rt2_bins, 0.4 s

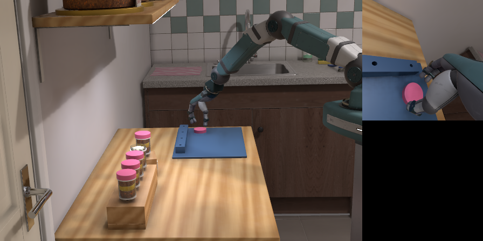R 288 -684 54, 0 0 -100, 29 -96 0, 58, tips 15 10 124, 21 83 126, 4 83 125. Base. Camera 1238 1236 643, -40 -88 -26, -91 42 -3

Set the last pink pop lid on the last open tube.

0 125 125 123 128 128 127 102 128 128 128 128 128 128 128 128 128 128 128 128
